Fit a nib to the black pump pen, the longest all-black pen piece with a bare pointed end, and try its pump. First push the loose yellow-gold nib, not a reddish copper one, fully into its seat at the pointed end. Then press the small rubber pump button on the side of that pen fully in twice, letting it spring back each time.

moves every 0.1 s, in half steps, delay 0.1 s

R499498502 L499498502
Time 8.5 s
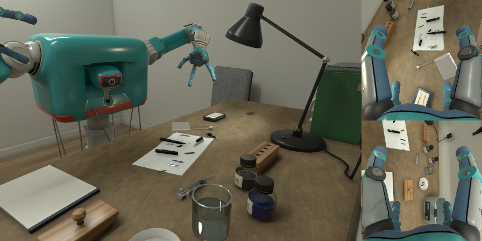C518 R425504357582554520532486406126t500427623i572500623m500572623r428500623e340530368 L518524480487561421407465488126t500573623i573500623m500427623r427500623e517483594

Rt500506503i497500501m500497501r503500501
Rt500526508i483500506m500483506r517500506
Rt500554507i465500509m500465509r535500509
Rt500574494i454500507m500454507r546500507
Rt500572480i457500502m500457502r543500502
Ri471500499m500471499r529500499
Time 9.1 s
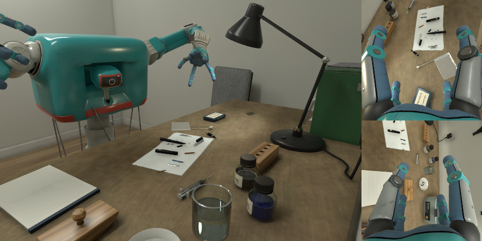C518 R425504357582554520532486406058t500475632i547500631m500547631r453500631e340530368 L518524480487561421407465488126t500573623i573500623m500427623r427500623e517483594

Ri491500499m500491499r509500499
Rt500508494i497500499m500499500r503500499
Rt500499500i495500493m500491493r505500493
Rt500489507i494500478m500491478r506500478
Rt500486508i498500465m500492464r502500465
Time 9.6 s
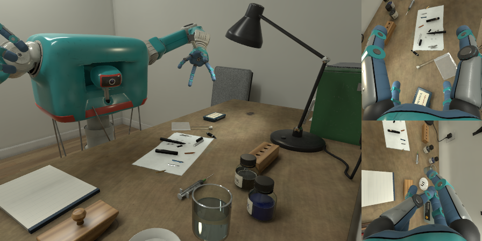C518 R425504357582554520532486406000t500519614i521500631m500525632r479500631e340530368 L518524480487561421407465488126t500573623i573500623m500427623r427500623e517483594

Rt500486507i504500469m500499465r496500469
Rt500487506i508500480m500495471r492500480
Rt500496501i503500491m500502490r497500491
Rt500495502i503500496m500503497r497500496
Rm500502498
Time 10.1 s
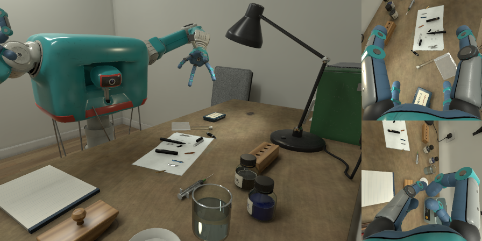C518 R425504357582554520532486406001t500503622i518500593m500517592r482500593e340530368 L518524480487561421407465488126t500573623i573500623m500427623r427500623e517483594

R506504502499500502500t500497501m500501498
R517518508498502503500
R529532515493504505500
R539546521491504508500
R549556526491504511500
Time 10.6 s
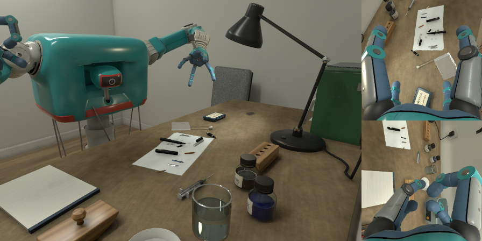C518 R429508358581556518531484406005t500500623i519500591m500519591r481500591e341531368 L518524480487561421407465488126t500573623i573500623m500427623r427500623e517483594

R556564526491504511500
R559568529489504511500
R560570530489506511500
R560570530489506511500e540514491
R560568530490506513500e550520491
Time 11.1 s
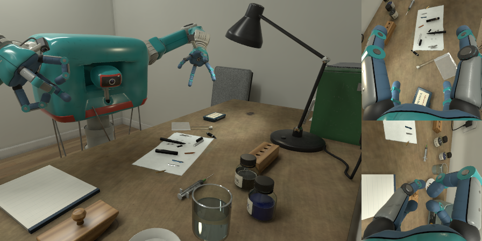C518 R444526366575566508529479407005t500500623i519500591m500519591r481500591e345533367 L518524480487561421407465488126t500573623i573500623m500427623r427500623e517483594

R560570530490506513500
R560570530489506511500
R560570530487506513500
R560570530487504513500
R560570530489504511500
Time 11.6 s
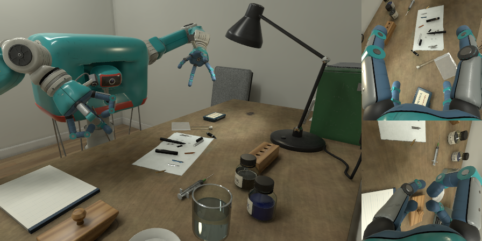C518 R461546374566575497527472408005t500500623i519500591m500519591r481500591e361539365 L518524480487561421407465488126t500573623i573500623m500427623r427500623e517483594

R560570530490506513500
R556564529490506513500
R547556524490504510500
R536544519492504507500
R527532514495504506500
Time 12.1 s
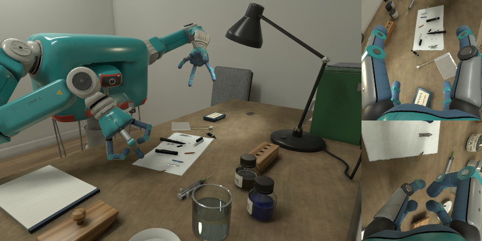C518 R476565381558581487527466410005t500500623i519500591m500519591r481500591e380547369 L518524480487561421407465488126t500573623i573500623m500427623r427500623e517483594

R518518509
hold
hold
hold
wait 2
R499496502
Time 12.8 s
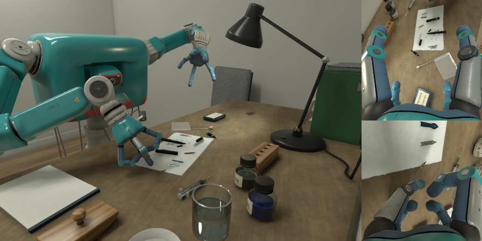C518 R481570383555582484526465410005t500500623i519500591m500519591r481500591e386549371 L518524480487561421407465488126t500573623i573500623m500427623r427500623e517483594

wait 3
Lt500493503i496500502m500504502r504500502
Lt500469509i483500506m500517506r517500506
Lt500441506i464500509m500536509r536500509
Lt500422491i454500507m500546506r546500507
Lt500432480i458500502m500542502r542500502
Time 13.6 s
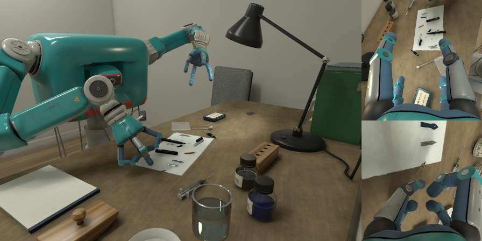C518 R481570383555582484526465410005t500500623i519500591m500519591r481500591e386549371 L518524480487561421407465488073t500534632i553500630m500447630r447500630e517483594

Lt500458481m500528499
Li489500499m500507500r511500499
Lt500498498i497500499m500503499r503500499
Lt500499499i495500493m500511492r505500493
Lt500508504i491500478m500510478r509500478
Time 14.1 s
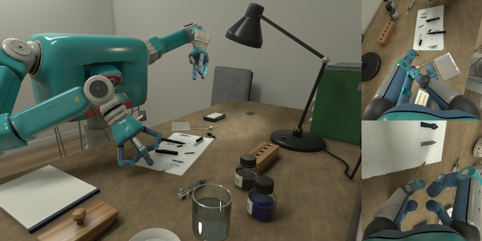C518 R481570383555582484526465410005t500500623i519500591m500519591r481500591e386549371 L518524480487561421407465488000t500482615i520500631m500476631r480500631e517483594

Lt500515507i498500465m500504464r502500465
Lt500516508i505500469m500502465r495500469
Lt500513507i509500479m500504473r491500479
Lt500506503i506500491m500499487r494500491
Lt500504502i504500496r496500496
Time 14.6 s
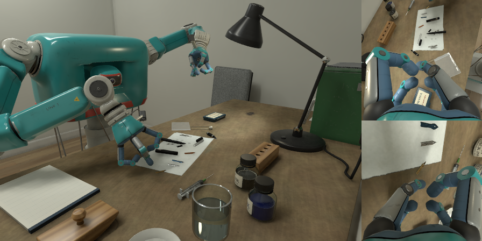C518 R481570383555582484526465410005t500500623i519500591m500519591r481500591e386549371 L518524480487561421407465488001t500497622i517500593m500482594r483500593e517483594

Lm500499498
Li501500499r499500499
L503498502
L506500505500500497500
L510504510501498496500
L513508516502498494500
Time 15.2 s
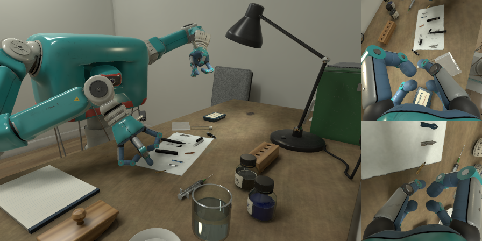C518 R481570383555582484526465410005t500500623i519500591m500519591r481500591e386549371 L519525480488561421407466488006t500500623i520500591m500481591r481500591e517483594

L518510519502498491500e493520515
L521512522503498490500e494526518
L523514523503498490500e494526518
L524518521503498490500e495528519
L524524521503498490500e498538516
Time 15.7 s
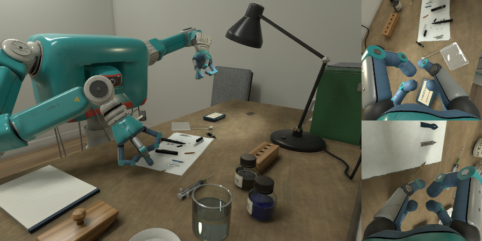C518 R481570383555582484526465410005t500500623i519500591m500519591r481500591e386549370 L524528486494563423405473486006t500500623i520500591m500481591r481500591e515488598

L524528521503498490500e498546516
L522532520503500490500e499554514
L519536515503502490500e502554507
L514540508504504488500e506558502
L507542501504506488500e511564496
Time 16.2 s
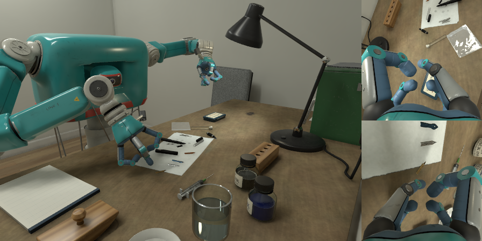C518 R481570383555582484526465410005t500500623i519500591m500519591r481500591e386549370 L530536490500565424403482485006t500500623i520500591m500481591r481500591e515501602

L502544491503508490500e513570487
L495546481503512490500e518570481
L488546470504516488500e523572467
L479546458504518488500e528570458
L471544449504520485500e531568445
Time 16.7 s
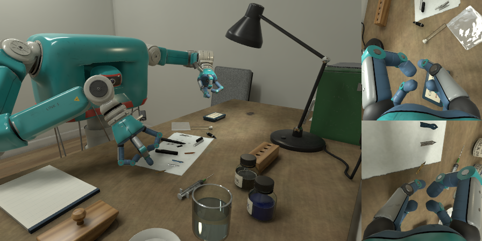C518 R481570383555582484526465410005t500500623i519500591m500519591r481500591e386549370 L531550487500568427400494494006t500500623i520500591m500481591r481500591e519520598

L463540443505524484500
L456534437505528481500
L449530432503530480500
L443524430503532477500e535536410
L439518432505532474500e537520405
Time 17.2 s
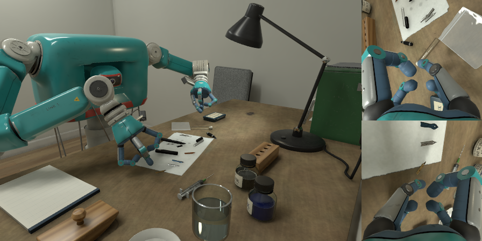C518 R481570383555582484526465410005t500500623i519500591m500519591r481500591e386549370 L520561471495571430402511518006t500500623i520500591m500481591r481500591e528536579

R497496500 L434514435505534471500e533512401
L433510439504534470500e528506400
L434506445503534467500e524498402
L437504450502534466500e519490402
L441502458500532464500e515482407
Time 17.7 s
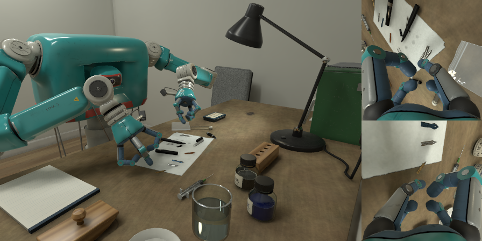C518 R480570383555582484526465410005t500500623i519500591m500519591r481500591e385549370 L503566453494576435419535548006t500500623i520500591m500481591r481500591e537539552

L445502464500530464500e510478411
R500496500 L448498469500528464500e506472415
L456498475499526466500e503470426
L462498480498524468500e499470433
L467498484496522469500e497470439
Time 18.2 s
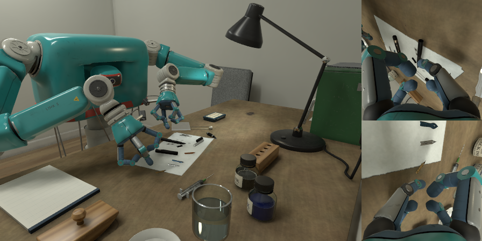C518 R481570383555582484526465410005t500500623i519500591m500519591r481500591e386549370 L489567443502576436451557566006t500500623i520500591m500481591r481500591e539533528

L472496488497518472500e495472445
L477496490499516476500e493474454
L483498492499514479500e494476462
L487498494498510483500e495480471
L490498497497508488500e495486478
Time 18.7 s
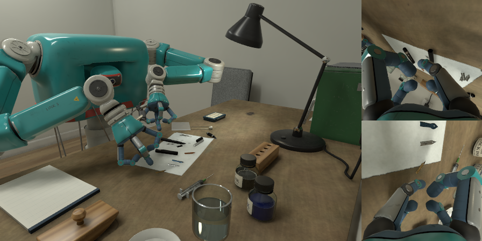C518 R481570383555582484526465410005t500500623i519500591m500519591r481500591e386549370 L483567439510573433480568571006t500500623i520500591m500481591r481500591e538525514

L493496499499506492500
L496496499
hold
hold
hold
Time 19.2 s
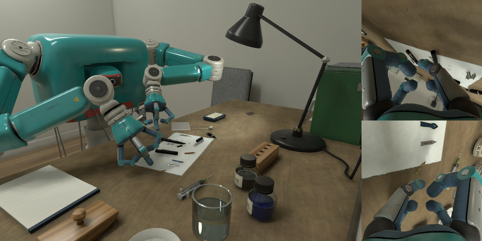C518 R481570383555582484526465410005t500500623i519500591m500519591r481500591e386549370 L481567438512572432487569571006t500500623i520500591m500481591r481500591e537523510

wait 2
L499496502
hold
L499496502
L499496502
hold
R499498502 L500498503
R502502501 L509500505
R504508501 L518504506
R503514500 L522512502
R500518500 L517520495
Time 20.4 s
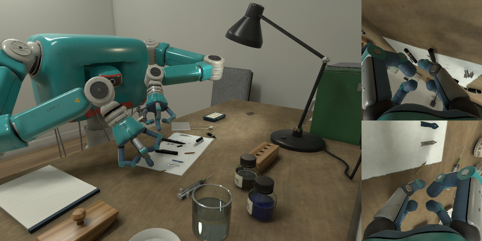C518 R481571383555582484526465410005t500500623i519500591m500519591r481500591e386549371 L483567439512572432487569571006t500500623i520500591m500481591r481500591e538522513

R498516499 L509518495
R499512502 L504514498
R499508502 L500508500
R499506502 L499504502
L500502500
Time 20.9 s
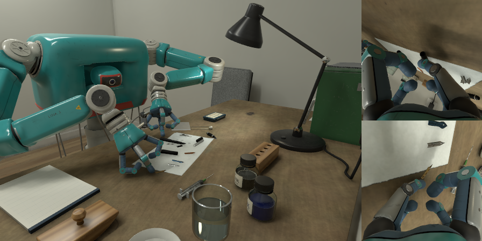C518 R481575383555582484526465410005t500500623i519500591m500519591r481500591e385551372 L486572438512572432487569571006t500500623i520500591m500481591r481500591e538525515

hold
R498498499
Rt500499501
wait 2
R503500502 L497498500
R505500504
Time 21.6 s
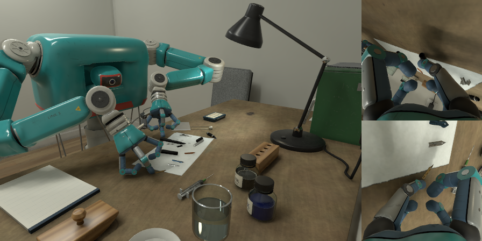C518 R481576383555582484526465410005t500501623i519500591m500519591r481500591e385552372 L486572438512572432487569571006t500500623i520500591m500481591r481500591e538525515

R508498503 L498498499
R509498505t500497502 L498498496
R509498505 L497498495
R508498503t500497502 L495498496
R508500503 L497498498
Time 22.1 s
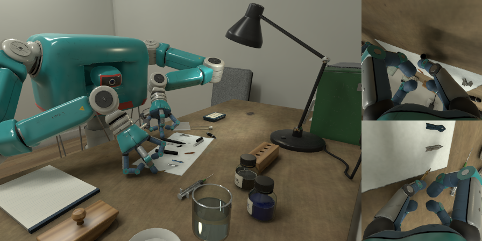C518 R483576383555582484526465410004t500501623i519500591m500519591r481500591e387552373 L486573437512572432487569571006t500500623i520500591m500481591r481500591e538525514

R506500505t500496502 L498496496
R505498504
L497498500
Rt500495502
L499498502
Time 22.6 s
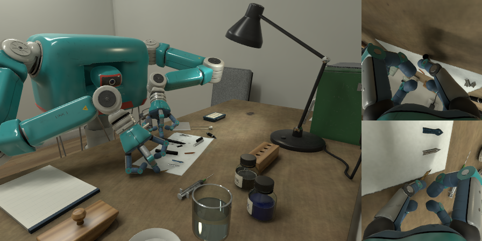C518 R485576384555582484526465410004t500501623i519500591m500519591r481500591e388552373 L485573437512572432487569571006t500500623i520500591m500481591r481500591e537525513

hold
R503498502 L506496505
R506498502t500495503 L512496507
R506498502 L509500505
R506500499 L504504501
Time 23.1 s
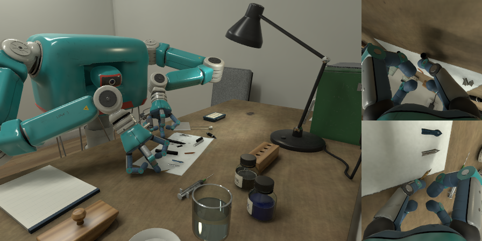C518 R485576384555582484526465410005t500500623i519500591m500519591r481500591e389552373 L487572437512572432487569571006t500500623i520500591m500481591r481500591e538525515

R504500501 L503504500
R506500502 L501502498
R508500503 L498500496t500501500
R508500503
R506500502t500496502 L497498498
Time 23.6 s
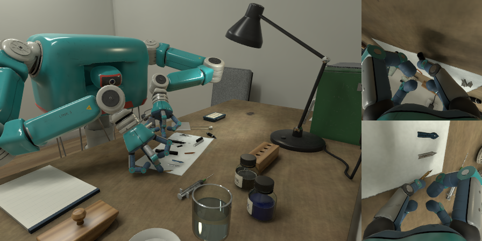C518 R487576384555582484526464410006t500500623i519500591m500519591r481500591e391552373 L487574437512572432487569571004t500498622i520500591m500481591r481500591e538525515

R506500502 L498498496t500503501
R505500504 L497498495
R503500502 L497498495t500503502
hold
R502500501
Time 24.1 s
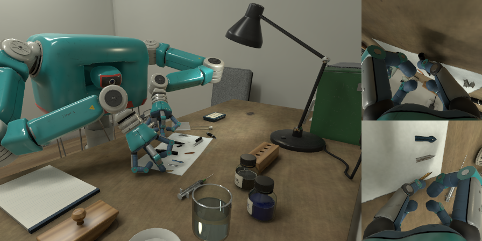C518 R488576385555582484526464410005t500500623i519500591m500519591r481500591e392552374 L487573436512572432487569571005t500499622i520500591m500481591r481500591e538525514

Lt500503502
Lt500504502
hold
R500498500
R500492497 L500494500
R508490493 L499490502t500505503
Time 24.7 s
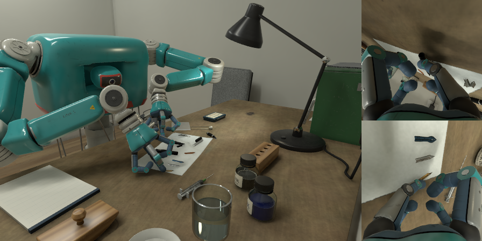C518 R488576385555582484526464410005t500500623i519500591m500519591r481500591e392552374 L486573436512572432487569571005t500499623i520500591m500481591r481500591e538525514

R523492490 L496488502
R527496491t500500501 L492488504t500502501
R514500496t500503499 L484488508t500498499
R502500501t500503498 L480490509498500499500t500497498
R499500507t500501499 L479492511
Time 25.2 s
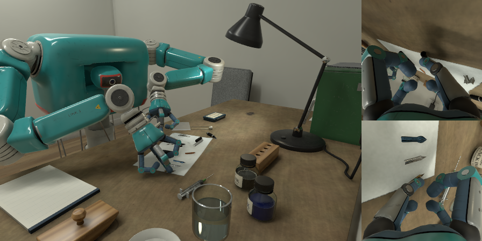C518 R493575383555582484526465410008t500497625i519500591m500519591r481500591e396550374 L485571436512572432487569571009t500503625i520500591m500481591r481500591e538525513

R503498512t500501499 L483496509t500498499
R502498514 L491498505
R500496513
R501496511
R503496510
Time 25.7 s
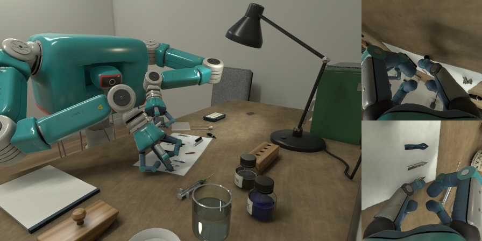C518 R493575385555582484526465410006t500500623i519500591m500519591r481500591e397551375 L482571438513572431487570571006t500500623i520500591m500481591r481500591e537526511

R501498506
hold
hold
hold
R497490498
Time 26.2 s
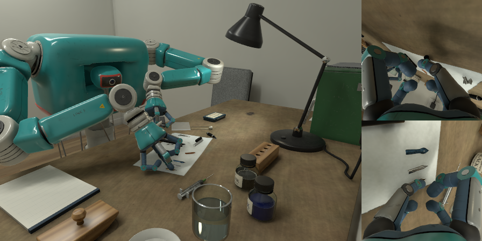C518 R494575387555582484526465410006t500500623i519500591m500519591r481500591e397551376 L482571438513572431487570571006t500500623i520500591m500481591r481500591e537526511

R495482496e501486493
R497484498500504503500
R497490500503508505500
R500494503508514509500
R500492503510518510500
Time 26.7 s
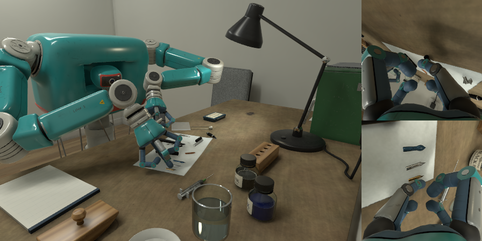C518 R493573386553583483524466409006t500500623i519500591m500519591r481500591e398549375 L482571438513572431487570571006t500500623i520500591m500481591r481500591e536526511

R499492504512522514500
R496490505512524517500
R498490506514526518500
R499492504515526517500
R499492504515526517500
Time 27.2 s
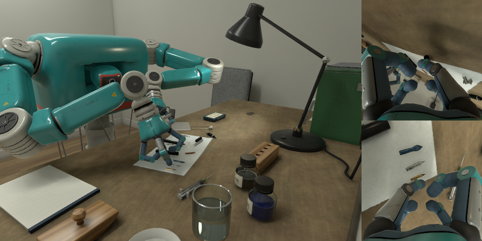C518 R493572387537591483508479403006t500500623i519500591m500519591r481500591e407547377 L482571438513572431487570571006t500500623i520500591m500481591r481500591e536526511

R498490503514528518500
R498492503514528518500
R499492504515526517500e528476504
R499492504515526517500e524466496
R498490503512526517500e524466496
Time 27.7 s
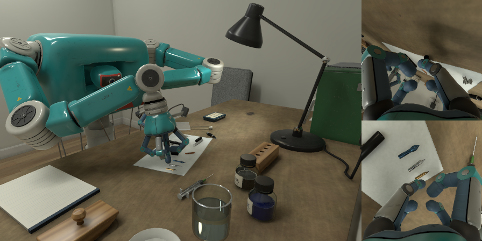C518 R492571388517598490485492401006t500500623i519500591m500519591r481500591e416543381 L482571438513572431487570571006t500500623i520500591m500481591r481500591e536526511

R498492503512524517500e520468498
R498492503512520514500e515470497
R499494502510516510500e512476497
R499496502507512508500
R499496502
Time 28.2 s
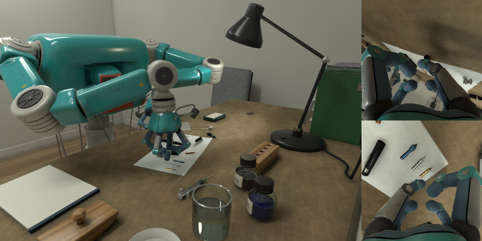C518 R491569388502600499466499406006t500500623i519500591m500519591r481500591e421534380 L482571438513572431487570571006t500500623i520500591m500481591r481500591e536526511

R499494502500502500500
R499496502
hold
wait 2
Rt500497501i502500504m500501503r498500504
Rt500479507i514500520m500508518r486500520
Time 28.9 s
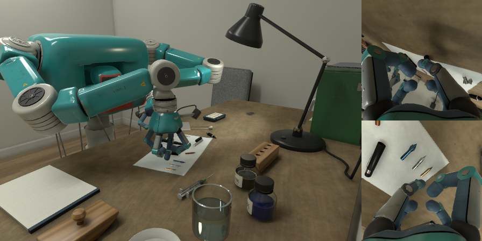C518 R491569389500600500463500407006t500500623i519500591m500519591r481500591e421534380 L482571438513572431487570571006t500500623i520500591m500481591r481500591e537526511

Rt500457507i544500530m500529531r456500530
Rt500442502i564500520m500543529r436500520
Rt500449496i560500503m500546516r440500503
Rt500465492i542500488r458500488
Ri521500488r479500488
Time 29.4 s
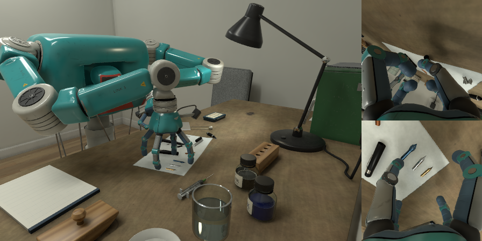C518 R491569389500600500463500407099t500445629i575500620m500557625r425500620e421534380 L482571438513572431487570571006t500500623i520500591m500481591r481500591e537526511

Rm500505499
hold
Rt500508500m500492500
Rt500513500m500488500
hold
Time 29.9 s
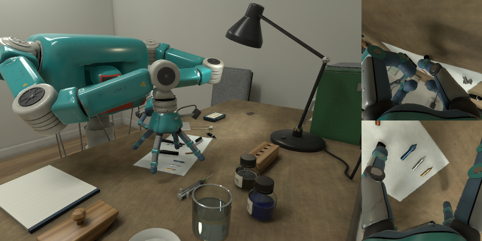C518 R491569389500600500463500407126t500429624i596500609m500571624r404500609e421534380 L482571438513572431487570571006t500500623i520500591m500481591r481500591e537526511

Rt500509499m500490499
Rt500506499m500490499
Rt500505500m500489500
Rt500505500m500488500
Rt500506500m500488498
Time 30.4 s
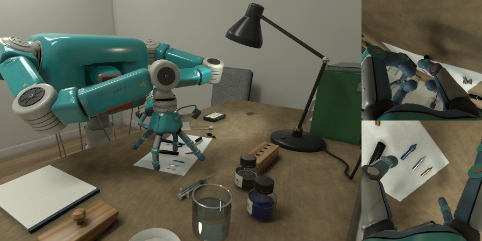C518 R491569389500600500463500407095t500445623i596500609m500553623r404500609e421534380 L482571438513572431487570571006t500500623i520500591m500481591r481500591e537526511

Rt500507500m500488496
Rt500508500m500488492
Rt500508500m500486490
Rt500507498m500488492
Rt500508495m500489495
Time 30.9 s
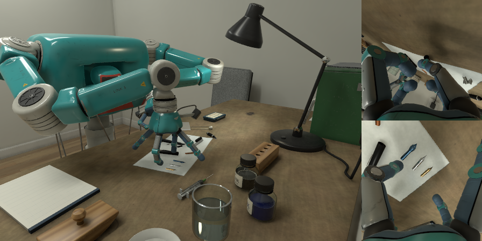C518 R491569389500600500463500407066t500455623i596500609m500535616r404500609e421534380 L482571438513572431487570571006t500500623i520500591m500481591r481500591e537526511

Rt500510492m500490498
Rt500511490m500488499
Rt500511492m500487499
Rt500508496m500488500
Rt500507499m500495500
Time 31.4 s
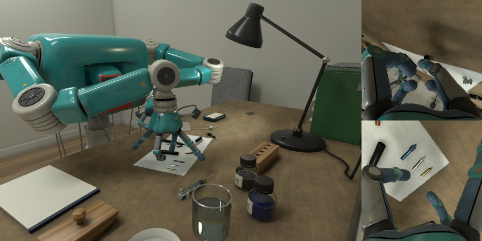C518 R491569389500600500463500407035t500470613i596500609m500519611r404500609e421534380 L482571438513572431487570571006t500500623i520500591m500481591r481500591e537526511

Rt500505500m500495500
Rt500505500m500496500
Rt500509500
Rt500513500
Rt500503498m500496497
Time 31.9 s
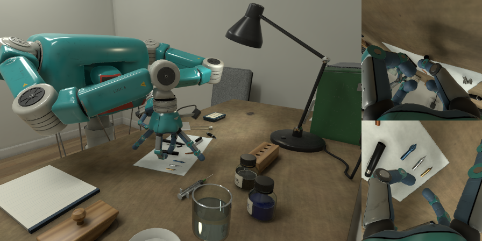C518 R491569389500600500463500407019t500478612i596500609m500511612r404500609e421534380 L482571438513572431487570571006t500500623i520500591m500481591r481500591e537526511

Rt500506495i497500503m500488491r503500503
Rt500503499i500500499m500500499r500500499
Rt500507497i498500502m500495496r502500502
Rt500509496i497500503m500492494r503500503
Rt500500502i502500498m500504503r498500498
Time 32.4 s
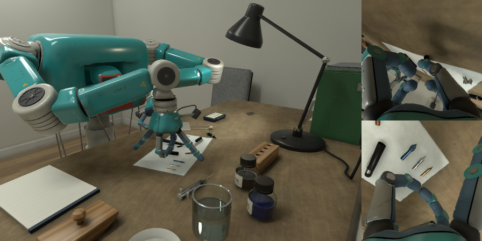C518 R491569389500600500463500407001t500489609i594500610m500504608r406500610e421534380 L482571438513572431487570571006t500500623i520500591m500481591r481500591e537526511

Rt500499504m500507505
hold
R499500502t500500501e498494496
R500504500e497492495
R498506499e499492494
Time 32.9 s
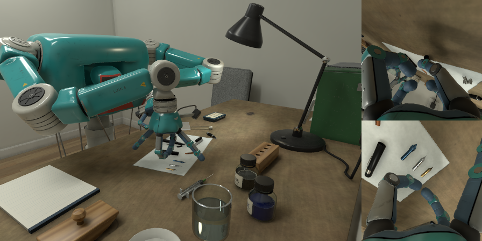C518 R491570389500600500463500407004t500491611i596500609m500509611r404500609e421534380 L482571438513572431487570571006t500500623i520500591m500481591r481500591e537526511

R497508500e497496495
R499506502e498496496
hold
hold
hold
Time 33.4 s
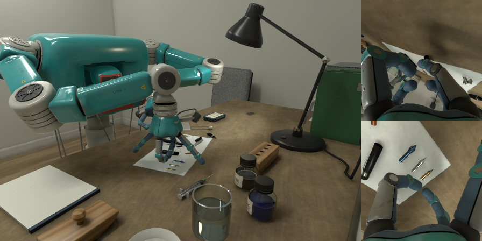C518 R491572389500600500463500407005t500491611i596500608m500509611r404500608e421532378 L482571438513572431487570571006t500500623i520500591m500481591r481500591e536526511

R509510495
R517522491
R516522492
R509518495
R504512498
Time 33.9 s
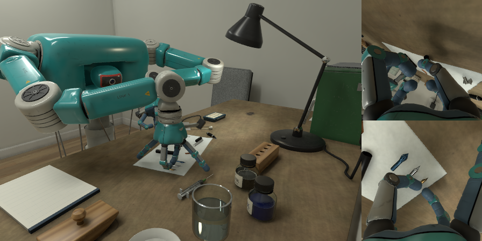C518 R494576387500600500463500407005t500491611i596500608m500509611r404500608e423533380 L482571438513572431487570571006t500500623i520500591m500481591r481500591e536526511

R502508501
R499506502
R499504502
R499502502
hold
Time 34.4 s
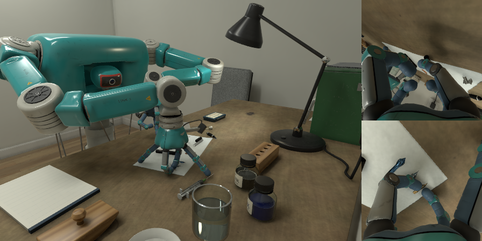C518 R495579387500600500463500407004t500491611i596500608m500509611r404500608e423534381 L482571438513572431487570571006t500500623i520500591m500481591r481500591e536526511

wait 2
R497502500
Rt500499501
hold
Rm500501501
hold
Rt500503501m500497501
Rt500504501m500496501
Rt500504501
Rt500501500m500499500
Rt500503498i498500502m500495497r502500502
